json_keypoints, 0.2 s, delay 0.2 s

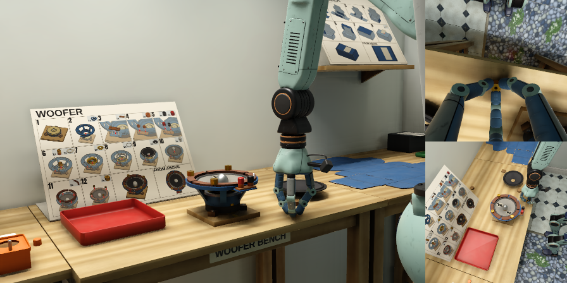R 355 24 18, 0 0 -100, 38 92 0, 11, tips 0 -13 147, 12 7 147, -13 7 147. Base. Camera -349 746 321, 81 -57 -14, -58 -82 -3
{"arm": {"points": [354.7, 24.3, 137.8, 348.7, 9.6, 17.8, 360.8, 38.6, 17.7], "thumb": [0.0, -13.3, 147.1], "index": [11.6, 6.7, 146.6], "middle": [-12.7, 6.9, 147.3]}, "base": [0.0, 0.0, 0.000]}

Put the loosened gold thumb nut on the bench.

{"arm": {"points": [354.7, 24.4, 138.0, 347.7, 7.3, 18.0, 361.7, 41.0, 18.0], "thumb": [0.0, -16.7, 147.3], "index": [14.7, 8.8, 146.7], "middle": [-16.0, 8.2, 147.4]}, "base": [-0.1, -0.2, 0.000]}
